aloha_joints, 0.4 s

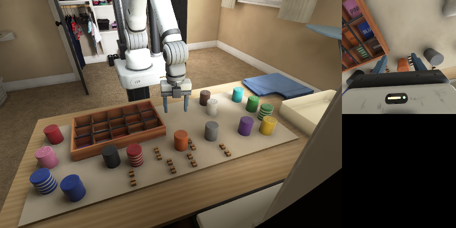R joints -4 31 111 0 39 21, 553 35 137, -1 0 -100, 29 96 0, 68. Torso joints 483. Base. Camera 1115 -190 559, -76 27 -59, 36 93 -2
[-0.072, 0.535, 1.939, -0.001, 0.673, 0.363, 0.62, 0.483, 0.000, 0.000, 0.000]

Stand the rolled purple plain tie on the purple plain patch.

[-0.238, 0.635, 1.749, 0.011, 0.764, 0.623, 0.62, 0.483, 0.000, 0.000, 0.000]
